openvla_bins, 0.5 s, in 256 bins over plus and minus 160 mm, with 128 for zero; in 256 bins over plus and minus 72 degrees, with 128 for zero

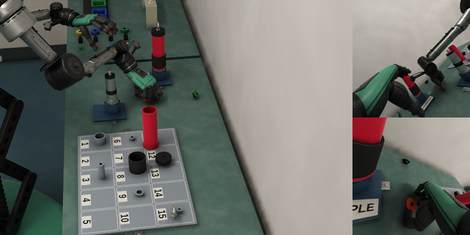R -102 -64 2170, 4 83 55, 89 22 -40, 18, tips 17 23 107, 17 68 107, 6 44 68, -10 41 61, -21 40 55. L -273 -287 2193, 64 75 14, -62 40 67, 96, tips 15 12 123, 21 -106 124, 4 -106 125, -12 -107 122, -28 -104 102. Base. Camera 1184, 0 -82 -58

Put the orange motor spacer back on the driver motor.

128 92 101 128 122 124 39 128 128 128 128 128 128 128 128 128 128 128 128 128 128 128 128 128 128 128 128 128 255 128 128 128 128 128 128 128 128 128 128 128 128 128 128 128 128 128 128
